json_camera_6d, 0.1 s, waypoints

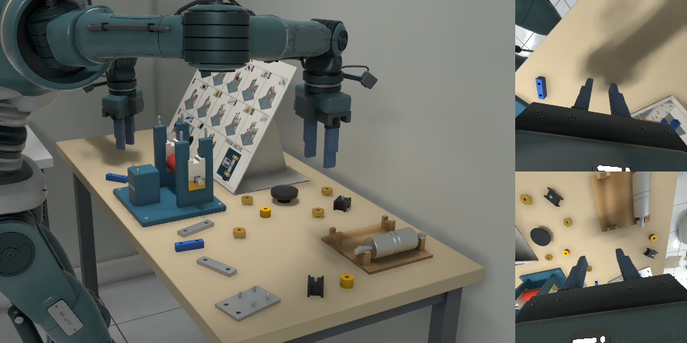R 111 -29 1237, -1 93 36, 47 32 -82, 52. L -318 -72 1672, -2 94 35, 38 -32 87, 30. Base. Camera 576, 1 -94 -35
{"right": {"position": [0.111, -0.029, 1.237], "rotation": [0.882, -0.162, 0.443, 0.471, 0.318, -0.822], "gripper": 0.052}, "left": {"position": [-0.318, -0.072, 1.672], "rotation": [-0.927, -0.144, 0.347, 0.375, -0.318, 0.871], "gripper": 0.030}, "base": [0.000, 0.000, 0.000]}

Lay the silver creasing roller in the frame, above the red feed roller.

{"right": {"position": [0.193, 0.031, 1.211], "rotation": [0.878, -0.165, 0.449, 0.478, 0.315, -0.820], "gripper": 0.057}, "left": {"position": [-0.318, -0.072, 1.672], "rotation": [-0.927, -0.145, 0.347, 0.375, -0.318, 0.871], "gripper": 0.030}, "base": [0.001, 0.001, 0.000]}
